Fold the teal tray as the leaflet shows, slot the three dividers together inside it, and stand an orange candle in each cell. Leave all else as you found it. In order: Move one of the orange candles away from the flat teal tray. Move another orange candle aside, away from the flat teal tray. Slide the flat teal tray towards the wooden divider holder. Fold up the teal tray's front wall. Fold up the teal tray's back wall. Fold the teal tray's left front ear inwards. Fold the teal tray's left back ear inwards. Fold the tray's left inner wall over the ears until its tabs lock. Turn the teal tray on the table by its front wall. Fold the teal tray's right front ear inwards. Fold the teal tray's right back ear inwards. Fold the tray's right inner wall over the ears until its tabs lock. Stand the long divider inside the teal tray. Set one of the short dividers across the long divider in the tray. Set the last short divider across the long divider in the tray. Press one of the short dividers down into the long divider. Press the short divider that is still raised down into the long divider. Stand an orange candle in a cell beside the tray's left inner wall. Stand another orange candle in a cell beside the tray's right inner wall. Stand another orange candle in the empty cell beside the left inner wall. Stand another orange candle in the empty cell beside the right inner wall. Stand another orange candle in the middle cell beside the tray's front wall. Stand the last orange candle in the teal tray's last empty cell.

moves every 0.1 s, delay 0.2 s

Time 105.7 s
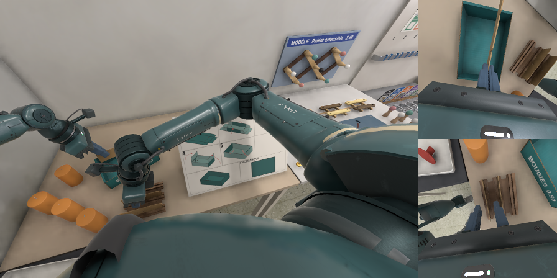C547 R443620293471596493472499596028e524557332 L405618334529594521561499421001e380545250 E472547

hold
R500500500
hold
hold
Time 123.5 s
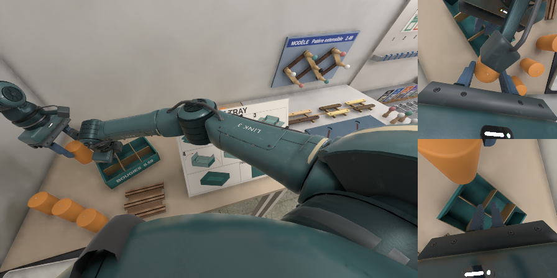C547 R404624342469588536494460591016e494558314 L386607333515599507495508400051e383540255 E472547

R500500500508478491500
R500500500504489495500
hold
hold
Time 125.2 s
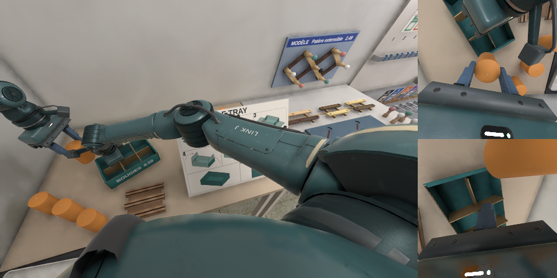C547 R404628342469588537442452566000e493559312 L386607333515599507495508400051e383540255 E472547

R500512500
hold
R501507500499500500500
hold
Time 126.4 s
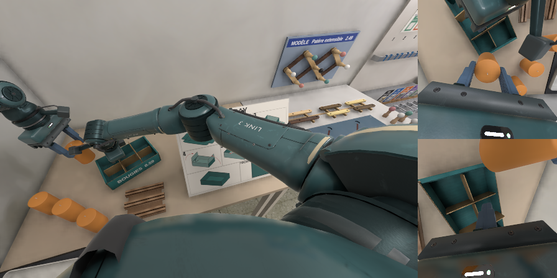C547 R406624344469588536443452566000e496556316 L386607333515599507495508400051e383540255 E472547

R515505513
R507509506
R502512501
R500514499
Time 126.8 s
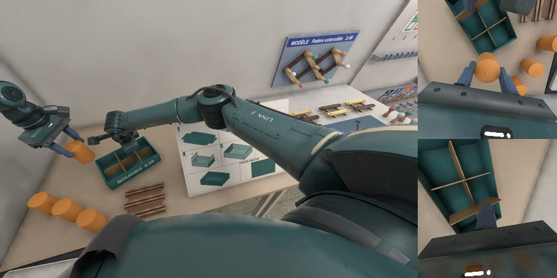C547 R416624352468588536443452566000e505555323 L386607333515599507495508400051e383540255 E472547

R501516499
R501516500
R501515500
R500510499
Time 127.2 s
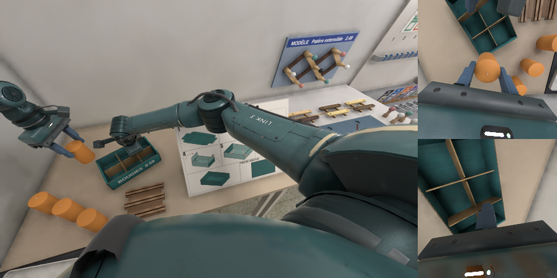C547 R416630353468588536443452566000e505558322 L386607333515599507495508400051e383540255 E472547

hold
R500506499
hold
R500504499
R500495499
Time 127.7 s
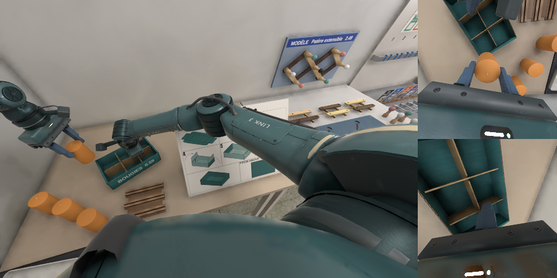C547 R416632353468587537443451566000e504560321 L386607333515599507495508400051e383540255 E472547

R500484499
R500476501
R501478501
R500487500
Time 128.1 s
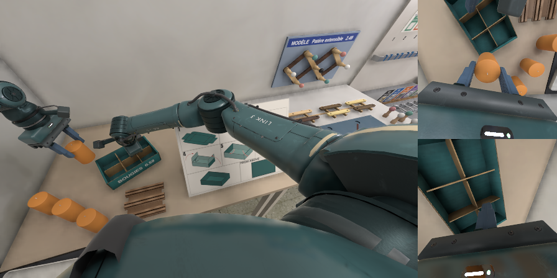C547 R416628352469588536443452566000e505558322 L386607333515599507495508400051e384540255 E472547

hold
hold
hold
R498497491498500500540 L504498503499501500500
R496494480495501500540 L509499507498501501500
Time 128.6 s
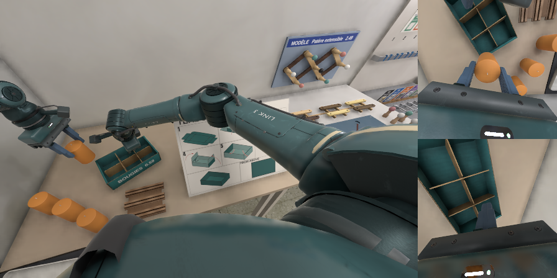C547 R417623353469588536443452566000e506555324 L386607333515599507495508400051e383540255 E472547

R494494466492503500540 L517504512497501502500
R493495454489504500540 L523510516495501502500
R492496447487504500540 L520513514495501501500
R492497446486504500540 L513512509497501501500
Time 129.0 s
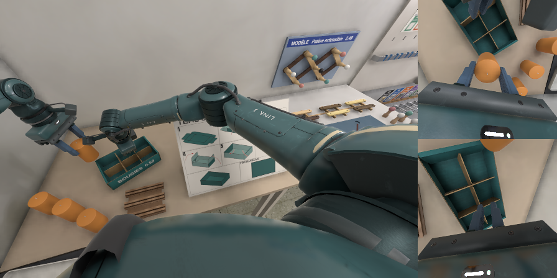C547 R415622344469590531444457571021e505554323 L390607336514599504494505400051e387541259 E472547

R491497445486504500537 L506506504
R491496444487504499500
R491496445487504499500
R491497445486504499500
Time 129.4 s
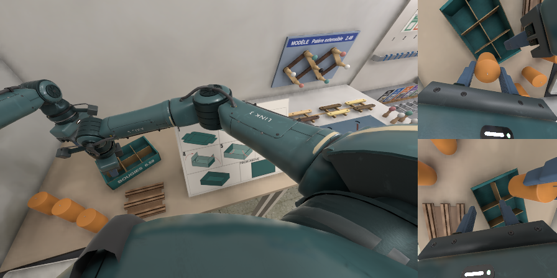C547 R411620320470595513449472581057e501555321 L396612340512599499493500400051e395544267 E472547

R491497447487504499500 L500500500
R492498450488504499500
R494500463491503499500
R496503476494501499500 L500499500
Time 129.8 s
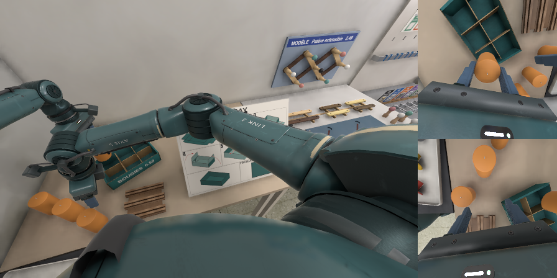C547 R407618296472596496454490588076e496557315 L396612340512599499493500400051e395544267 E472547

R498502489
R500501496499500500500
hold
hold
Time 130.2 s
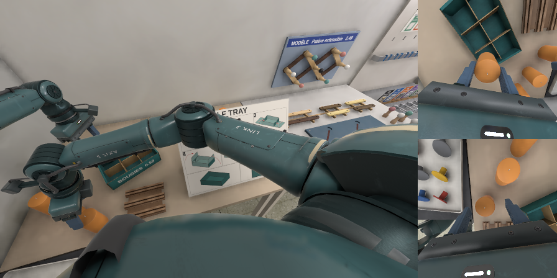C547 R405619285474596488456499590076e492559312 L396612340512599499493500400051e395544267 E472547

hold
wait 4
R502512497 L501509498
R503524494 L503520497500499500500
R502525495 L502528498e502512500
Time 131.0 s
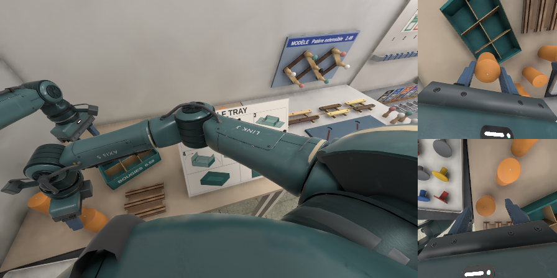C547 R405619285473596487456500590076e493559312 L396612340512599499493500400051e395544267 E472547

R501518499 L501529499e505512504
R501509500 L501526500
R500502500 L500521500
L500517500
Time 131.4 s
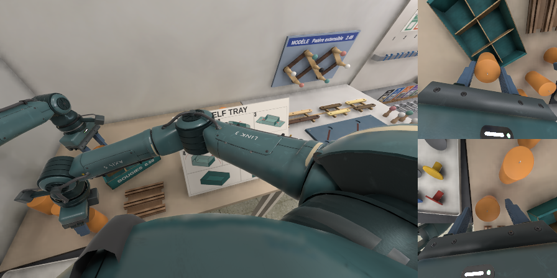C547 R406628283473596487456500590076e493563310 L397623339512599499494500400051e396548267 E472547

L500512500
L500506500
hold
R500501500
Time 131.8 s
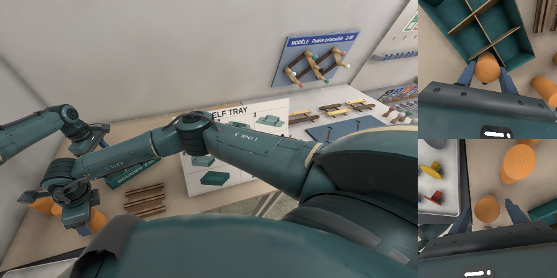C547 R406629283473596487456500590076e493564310 L397630339512599499493500400051e399553268 E472547

hold
L500500500
hold
hold
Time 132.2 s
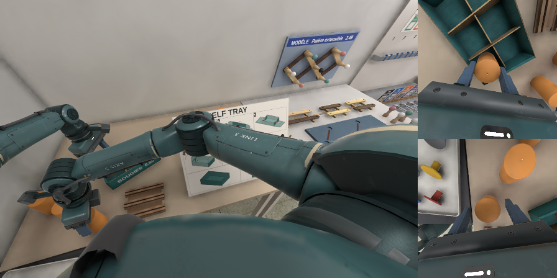C547 R406629283473596488456500590076e493564310 L397630339512599499494500400051e399553269 E472547

hold
L500499500
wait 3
R500500500500500500470 L500499500500500500525
L500500500
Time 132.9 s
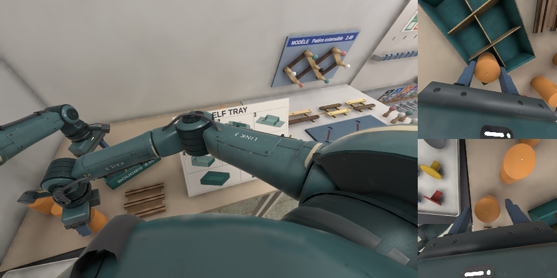C547 R406629283473596487456500590076e493564310 L397630339512599499494500400051e398553268 E472547

hold
hold
hold
hold
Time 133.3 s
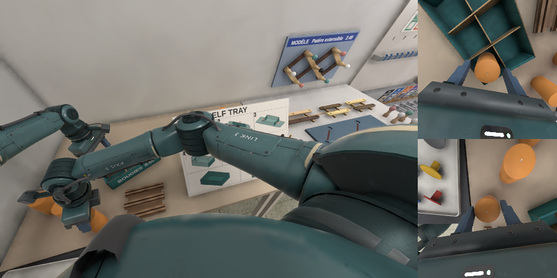C547 R406629283473596487456500590052e493564310 L397630339512599499494500400076e398553268 E472547

R500500500500500500492
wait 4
R500488500
R500476500
R500475501
R502480503500501500500 L500498500
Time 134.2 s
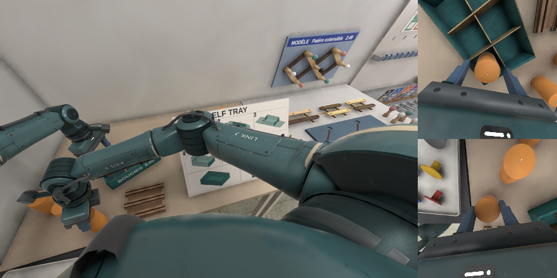C547 R406627283473596487456500590051e493563310 L397630339512599499493500400076e398553268 E472547

R508481512499504500500 L500489500
R516481522499507499500 L500480500
R524478532499509498500 L500475500
R529475538499511498500 L502476499
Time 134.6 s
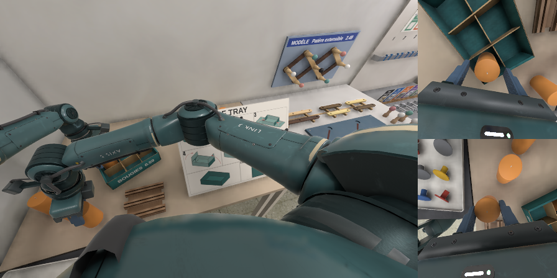C547 R408617285473596488459500591051e495558314 L397628339512599499493500400076e398552268 E472547

R530474542499512499500 L506483495499503499500
R531475543499512498500 L513491488499507498500
R530476543499512498500 L525495479498513495500
R529478543500512499500 L534497470497518493500e484492484
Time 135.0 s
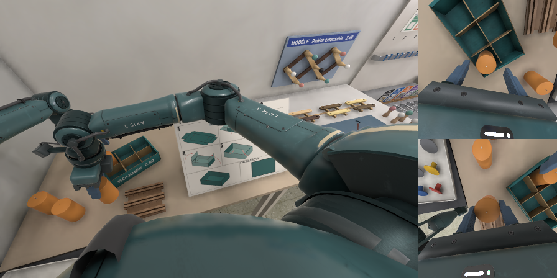C547 R420607301473596491474502597051e508553325 L398619338513599498492499400076e394547266 E472547

R529479544500512499500 L539497466497520492500
R529481545499512499500 L538498467497519492500
R529483546499512499500 L529501474498514493500
R530485547500512499500 L519504484499509495500
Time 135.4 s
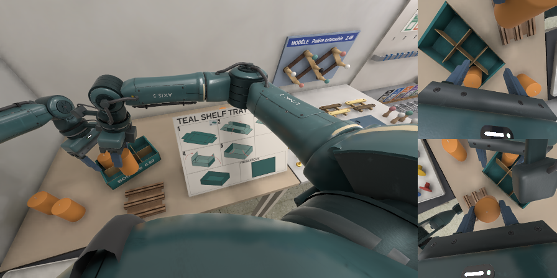C547 R433597320474596495492503600051e522547333 L411617327520598491468498405076e387544259 E472547

R532490547500513499500 L509503493499505497500
R534494545499513499500 L503502498
R537498543499514499500
R539503541500514499500
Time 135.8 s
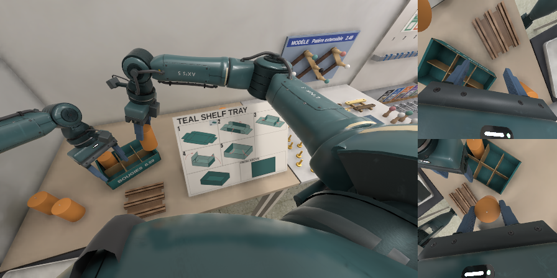C547 R446591341474597499511504599051e536544336 L420618319526596486454499411076e385546257 E472547

R540510539500514500500
R540515536500513500500
R536524532500512500500
R529530526500509500500
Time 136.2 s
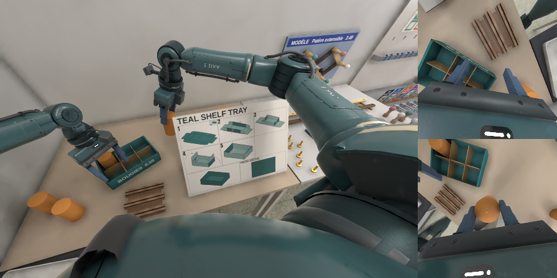C547 R463593359475597503532505595051e549545337 L421618319526595485453499412076e385546257 E472547

R519530516500506500500
R508524507
R502514502
hold
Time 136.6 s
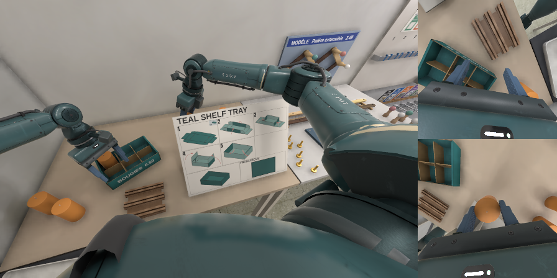C547 R476604370475597506545506589051e558550335 L420618319526595485453499412076e385546257 E472547

R500499499
hold
B500500501
B502499508
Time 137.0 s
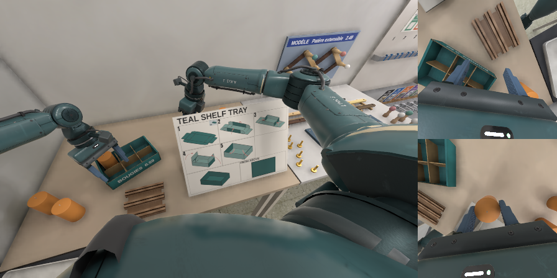C547 R476608371475597506545506589051e559552335 L420618319526595485453499412076e385546257 E472547

B505496522
B509493538
B512491551
B515490560
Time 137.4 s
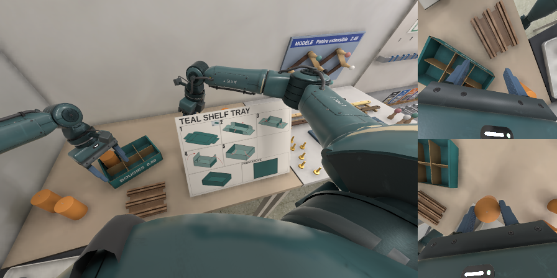C546 R477608371475597506545506589051e558552335 L420618319526595485453499412076e385546257 E472547

B517489567
B517489570
B516489568
B515490562
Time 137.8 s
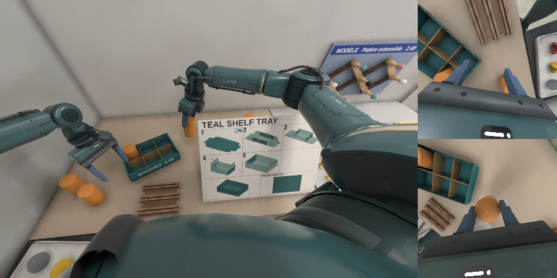C547 R476608371475597506545506589051e558552335 L420618319526595485453499412076e385546257 E472547

B513491554
B510493541
B506496527
B502498512
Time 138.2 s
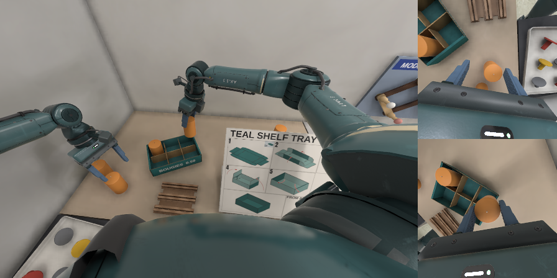C547 R477608371476597506545506589051e559551335 L420618319526595485453499412076e385546257 E472547

hold
hold
hold
hold
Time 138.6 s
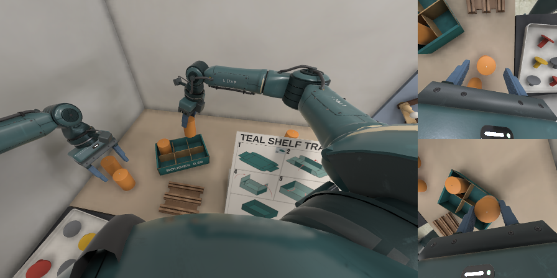C547 R477608371476597506545506589051e559552335 L421618319526595485453499412076e385546257 E472547

hold
hold
hold
R505495495502501501500 L501509500500501500500
R509492491505502501500 L502517500501503500500
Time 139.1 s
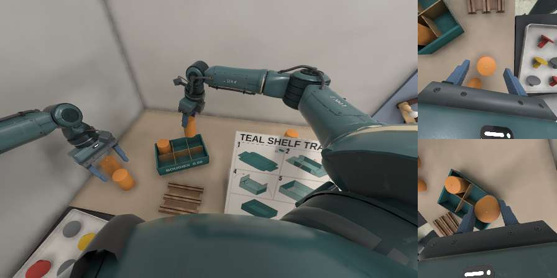C547 R477608371475597506545506589051e559552335 L420618319526595485453499412076e385546257 E472547

R510502490505502501500 L502521499
R508516491504502501500 L500521500
R505528495 L500518500
R502534499 L500512500
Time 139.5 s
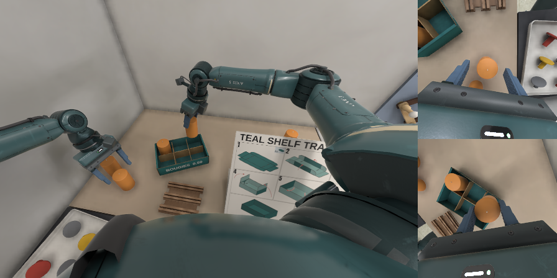C547 R479607368474596512547501588051e564551334 L421624319526596485451500413076e386549258 E472547

R500536500 L500506500
R500532500
R500524500
R500516499
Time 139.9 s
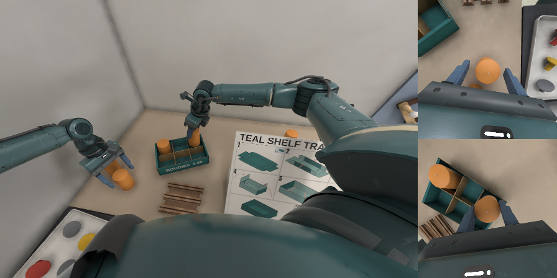C547 R481621366474596514548500588051e565557333 L421630318526596485451500413076e387552258 E472547

R500508499
hold
hold
hold
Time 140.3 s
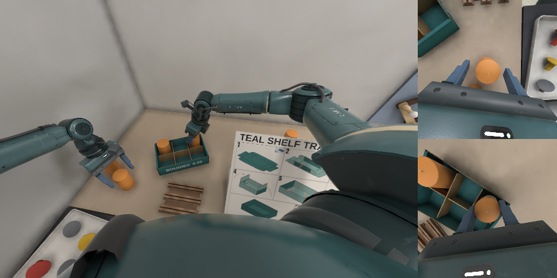C547 R480628367474595514548500588051e564560333 L421630319526596486451500413076e387552258 E472547

hold
R500500500
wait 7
R500500500500500500525 L500500500500500500470
hold
hold
hold
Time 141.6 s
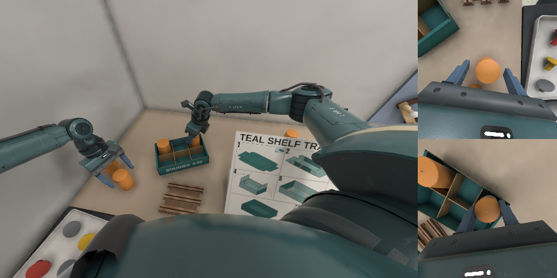C547 R480628367474596514548500588052e564560332 L421630318526596486451500413076e387552258 E472547

hold
hold
L500500500500500500492
hold
